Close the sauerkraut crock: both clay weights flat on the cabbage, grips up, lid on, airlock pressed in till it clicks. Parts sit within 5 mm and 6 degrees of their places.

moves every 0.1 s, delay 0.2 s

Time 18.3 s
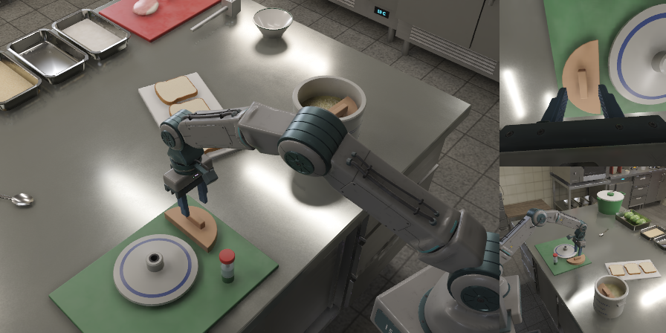C546 R469767477506600494432500427047e529671433

hold
R499508501
R498517501
R498525500
R499525500
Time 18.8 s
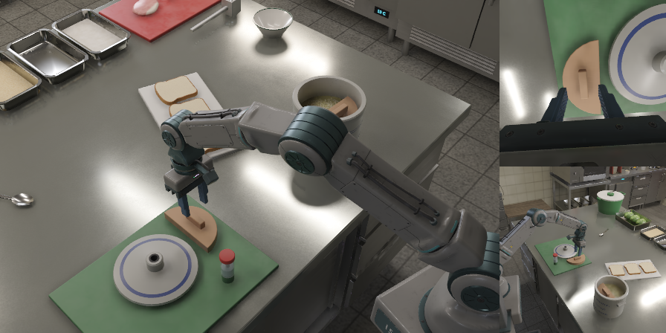C546 R469767477506600494432499427047e529671433

R500521500
R500516500
R500509500
hold
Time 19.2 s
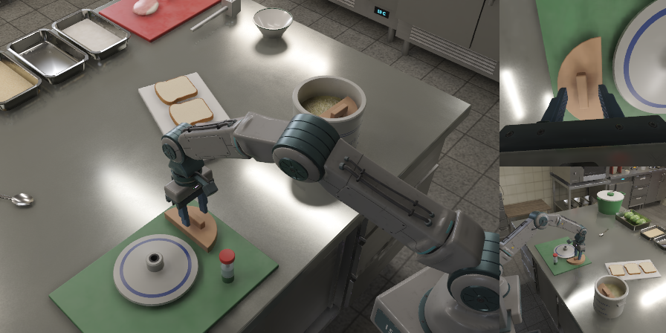C546 R469777477506600493432499427047e527676434

hold
R501499500501500500460
R500499500501500500460
R500499500500500500468
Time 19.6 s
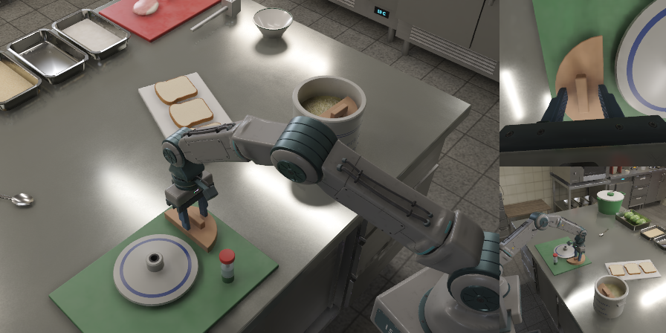C546 R469779477506600493432499427047e526678435

hold
hold
hold
R500492500
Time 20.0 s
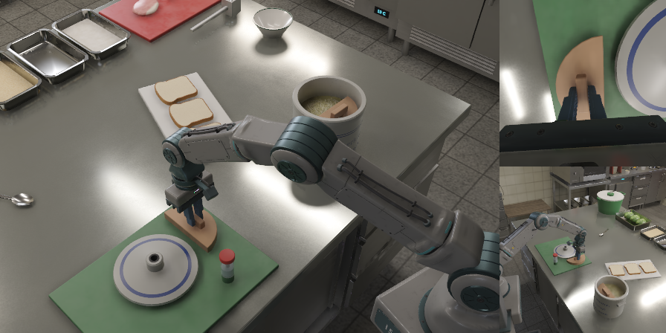C546 R469779477506600494432500427015e526677435

R502482501
R508470509500497500500
R517462518500494500500
R526462528500488501500
R532467533500483501500
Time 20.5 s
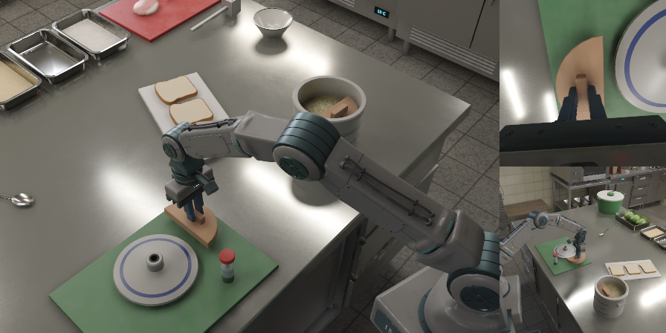C546 R470774478506600494433500426016e528674434

R535472536500481500500
R535473537500480499500
R535473537500480500500
R536473537500480500500
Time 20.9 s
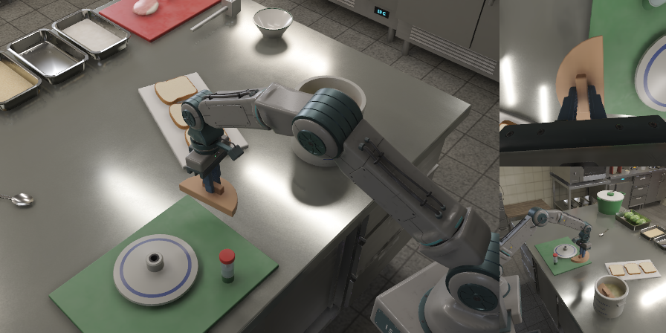C546 R481761491507600495449499414016e536665440

R536473537500481500500
R535474537500481500500
R534473537500481500500
R535473537500480500500
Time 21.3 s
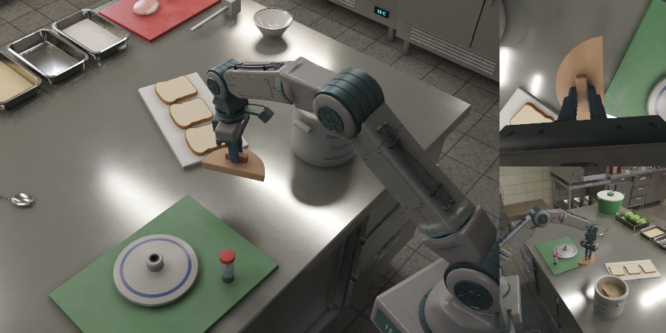C546 R494752504508600497472500404016e545660446

R535473537500480500500
R535473537500480500500
R535473537500481500500
R535473537500481500500
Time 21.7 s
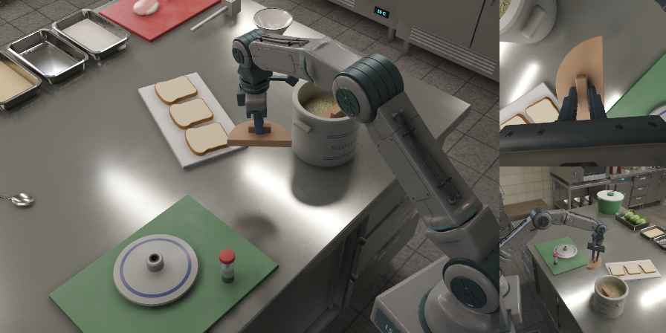C546 R507742519508600499499499400016e554657453

R535474537500480501500
R535474537500480501500
R536475538500480500500
R536478538500480500500
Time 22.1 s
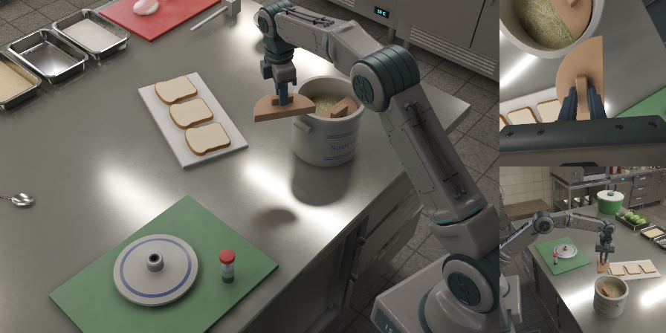C546 R523730536508600502529499404016e563657460

R537486539501480500500
R537495538501481500500
R531512532500483500500
R522527523500486500500
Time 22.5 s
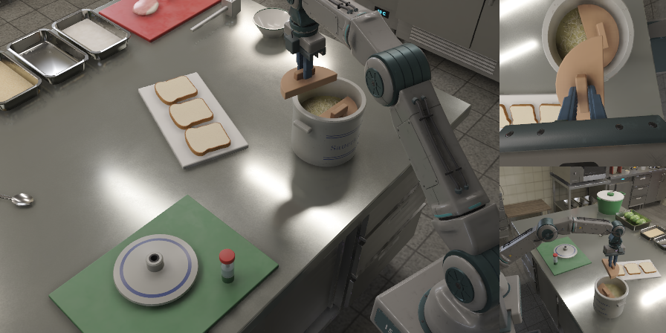C546 R537722551507600504555499416016e570663469

R511531512500491500500
R504523504
R501511500501499500500
hold
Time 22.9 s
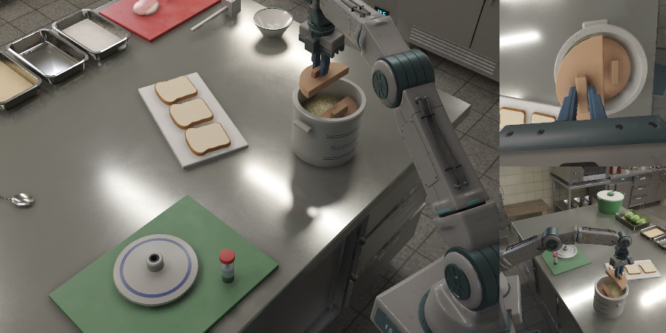C546 R547731562506600505570499428016e575671476

hold
hold
hold
hold
